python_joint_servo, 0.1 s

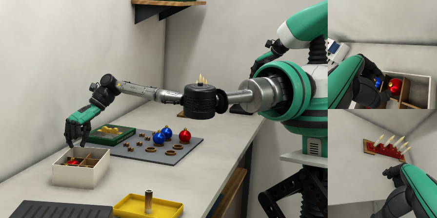R joints -3 124 25 124 95 -55 54, 471 -239 237, 0 0 -100, 100 0 0, 96, tips 15 -12 123, 21 106 124, 4 106 125, -13 107 122, -28 104 102. L joints 73 85 -64 75 50 -78 74, 448 712 107, 0 5 -100, -15 -99 -5, 11, tips 15 -29 124, 15 -66 125, 7 -43 69, -10 -41 63, -22 -40 55. Torso joints 236. Base. Camera -927 1533 609, 74 -64 -23, -65 -76 4
right.servo_j([-0.054, 2.172, 0.438, 2.167, 1.656, -0.959, 0.941])
right.gripper.move(0.096)
right.move_thumb(0.015, -0.012, 0.123)
right.move_index(0.021, 0.106, 0.124)
right.move_middle(0.004, 0.106, 0.125)
right.move_ring(-0.013, 0.107, 0.122)
right.move_little(-0.028, 0.104, 0.102)
left.servo_j([1.272, 1.492, -1.117, 1.309, 0.869, -1.364, 1.291])
left.gripper.move(0.011)
left.move_thumb(0.015, -0.029, 0.124)
left.move_index(0.015, -0.066, 0.125)
left.move_middle(0.007, -0.043, 0.069)
left.move_ring(-0.010, -0.041, 0.063)
left.move_little(-0.022, -0.040, 0.055)
torso.move(0.236)
base.move(0.000, 0.000, 0.000)

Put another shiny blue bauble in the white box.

right.servo_j([-0.055, 2.173, 0.439, 2.167, 1.656, -0.958, 0.941])
left.servo_j([1.259, 1.536, -1.104, 1.481, 0.896, -1.381, 1.290])
left.gripper.move(0.012)
left.move_thumb(0.015, -0.028, 0.124)
left.move_index(0.015, -0.065, 0.125)
left.move_middle(0.006, -0.043, 0.074)
left.move_ring(-0.010, -0.041, 0.065)
left.move_little(-0.021, -0.039, 0.059)
